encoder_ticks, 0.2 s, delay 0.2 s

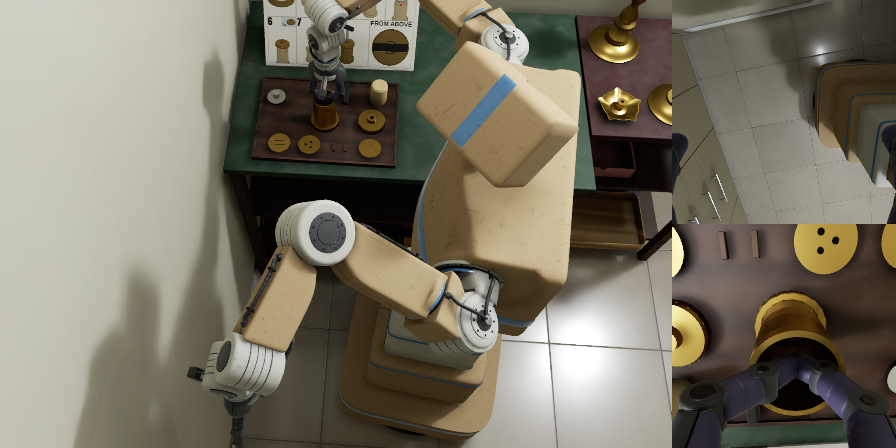R joints 96 47 -111 96 -73 2 134, 396 -356 107, 1 0 -100, 100 6 1, 0, tips 0 1 142, 0 8 148. L joints 127 -12 105 104 74 33 -93, 344 445 293, 0 0 -100, 0 -100 0, 126, tips 0 75 146, 0 -74 147. Torso joints 591. Base. Camera 141 619 1432, 10 -43 -90, -98 -22 -1
3146,2586,789,3135,1217,2072,3576,0,0,1,142,0,8,148,3490,1917,3245,3237,2885,2419,991,126,0,75,146,0,-74,147,591,0,0,2048

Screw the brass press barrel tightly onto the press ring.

3116,2586,809,3123,1213,2061,3715,0,0,23,128,0,-34,115,3492,1916,3245,3237,2886,2421,992,126,0,75,146,0,-74,147,590,0,0,2048
